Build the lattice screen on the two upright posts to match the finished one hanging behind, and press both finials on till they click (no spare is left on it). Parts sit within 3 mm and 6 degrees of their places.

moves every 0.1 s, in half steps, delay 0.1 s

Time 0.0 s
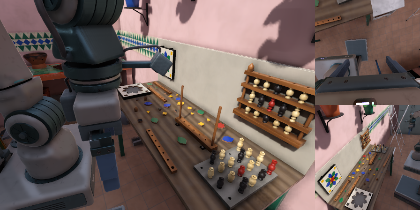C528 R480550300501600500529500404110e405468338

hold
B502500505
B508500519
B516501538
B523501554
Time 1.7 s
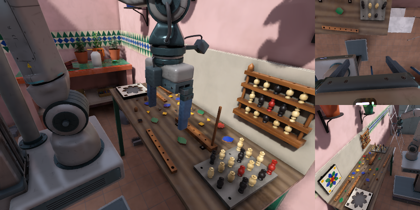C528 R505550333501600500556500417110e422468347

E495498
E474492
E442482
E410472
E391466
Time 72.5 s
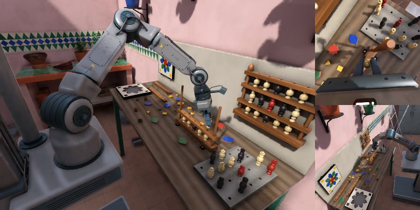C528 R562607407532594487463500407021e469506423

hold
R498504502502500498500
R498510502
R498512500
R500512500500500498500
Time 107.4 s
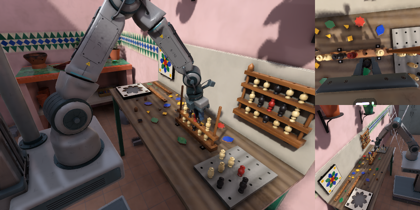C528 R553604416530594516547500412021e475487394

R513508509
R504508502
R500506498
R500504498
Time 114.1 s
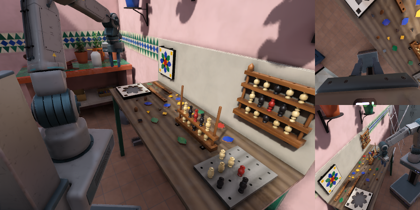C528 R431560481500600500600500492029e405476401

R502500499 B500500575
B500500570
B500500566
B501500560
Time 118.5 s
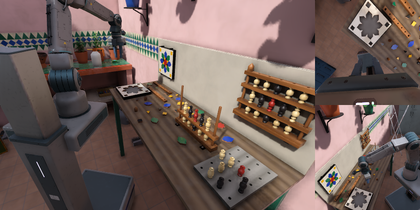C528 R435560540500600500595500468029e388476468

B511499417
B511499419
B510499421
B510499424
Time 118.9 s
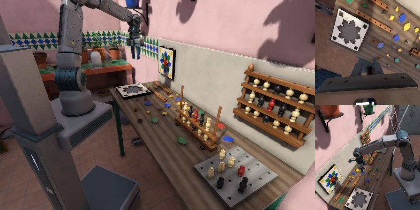C528 R466560530500600500584500446029e403476472

B509499428
B509499433
B508499438
B507499444
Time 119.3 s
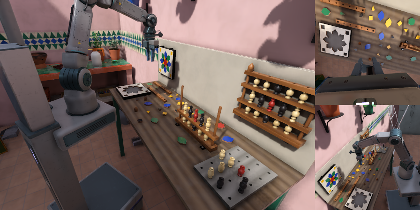C528 R490560515500600500571500429029e416476471

B506499450
B506499457
R499500502 B505499463
R499500502 B504499471
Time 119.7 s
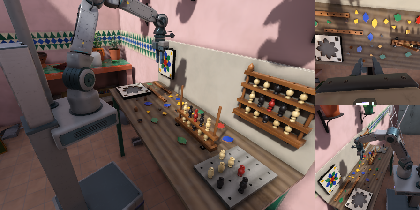C528 R504560502500600500560500420029e426476469

R498500501500498500500 B503499478
B502499486
B500499493
hold
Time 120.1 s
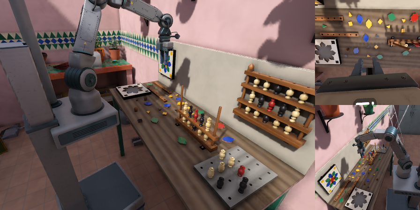C528 R510560496500600500555500417029e430476468

R498498500
hold
hold
hold
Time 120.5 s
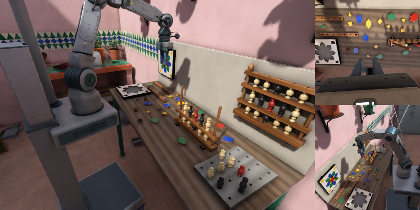C528 R509560496500600500555500417029e430476468

R499506504500504500500 B500500500
R498514512500510500500
R495524523500520500500
R493534531500528500500
R492542537500534500500
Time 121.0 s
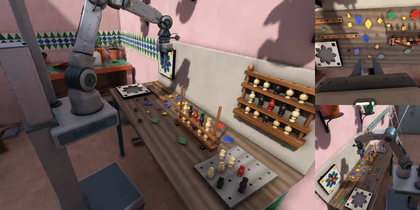C528 R509562499500600500549500413029e430477470

R491546541500538500503
R489548543500538500500
R491548543500538500500
R491548541500538500500
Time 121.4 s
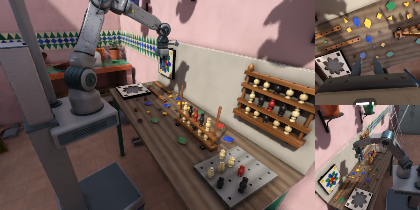C528 R507572507500600500523500403032e431481478

R491546541500538498500
R491546543500538498500
R491546543500538500503
R491548541500538500500
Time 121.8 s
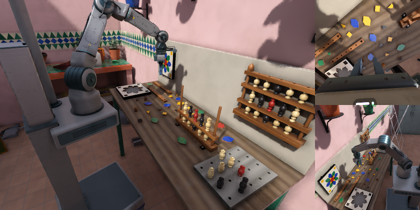C528 R505582517500600500495500400032e431487488

R491548541500536500500e495536546
R491546541500536498500e493538545
R491548543500538498500
R491548543500538500500
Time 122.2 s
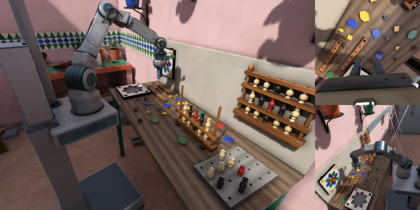C528 R503594527500600499464500407035e430497500

R491546541502538500503
R491546541502538500500
R491546543500538500500
R491548543500536500500
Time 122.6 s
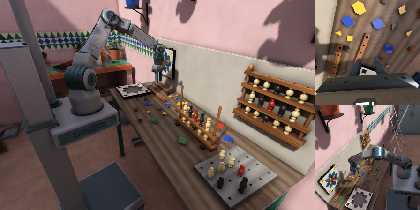C528 R501603535500600500441500419038e430504506

R491548541500536498500
R492544539500538498500
R492542539500538500500
R492542539500530500500
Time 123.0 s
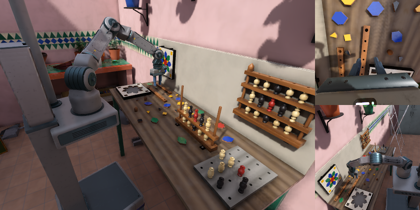C528 R499613544500600500421500439038e429513513

R492540537500522500500
R493532531
R496524522e497526514
R498514510502500498500
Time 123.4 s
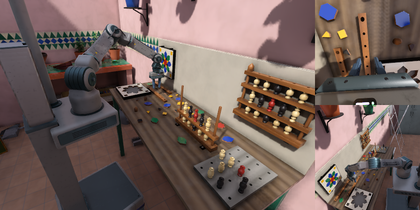C528 R498622552499600499412499453038e429522518

R499504504
hold
hold
hold
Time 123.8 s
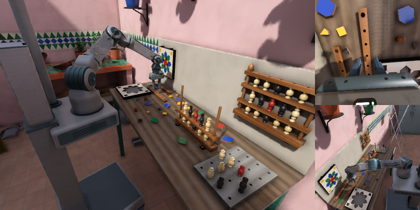C528 R497623554500600500412500453038e428524519

hold
hold
R502512498
R502528498
R502548498500500502500
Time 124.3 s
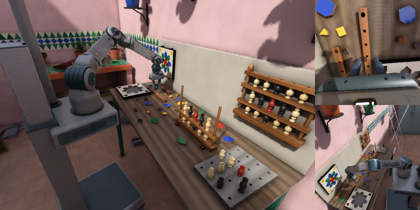C528 R498625554500600500412500453038e428524519

R504560501
R504554499
R500536500
R498518500
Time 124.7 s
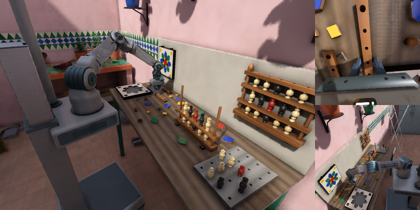C528 R498637554499600500412499453038e432532521

hold
hold
R500498498502500500462
hold
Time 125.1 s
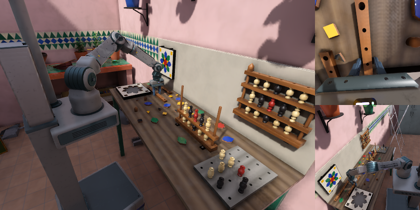C528 R498638554499600500412500453036e432532521

hold
hold
R500498502
R500486500
R501472496
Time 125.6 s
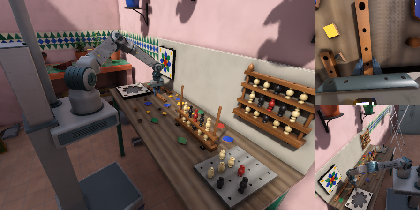C528 R498637554499600501412500453025e432531521

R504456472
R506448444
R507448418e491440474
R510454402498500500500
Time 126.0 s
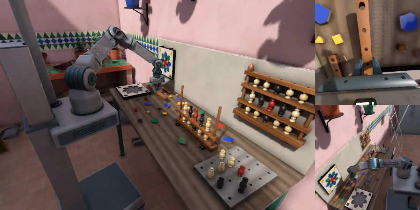C528 R499628546499600501412500453025e431523518

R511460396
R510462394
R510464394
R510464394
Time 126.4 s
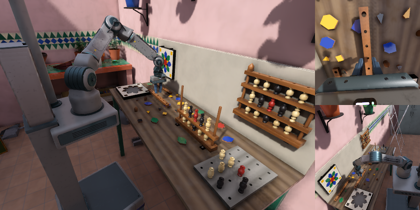C528 R501619523500600501412500453018e431510510

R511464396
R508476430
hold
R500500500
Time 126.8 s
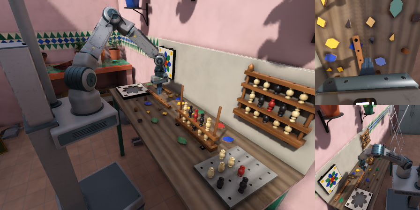C528 R503613505500600501412500453000e434500501

hold
hold
R500504510500498500510
R497508524502498500520
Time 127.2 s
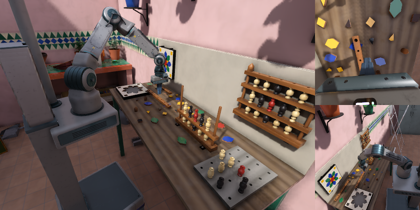C528 R503613506500600500412500453000e434500501

R495516544504496501500
R494522560504494501515
R494524570504494501500
R494524570506494501505
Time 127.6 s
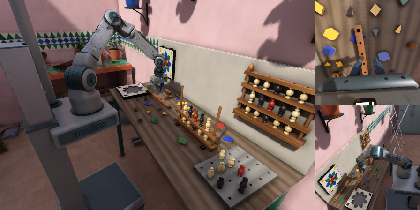C528 R502617516499600503414500449035e434504504

R495518552506494501500
R498510530
R497504514
hold
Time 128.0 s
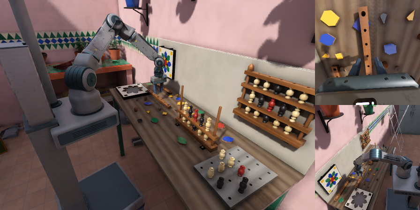C528 R501620526498600505415501447040e435508507

R500500500
hold
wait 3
R500510500
R500524500
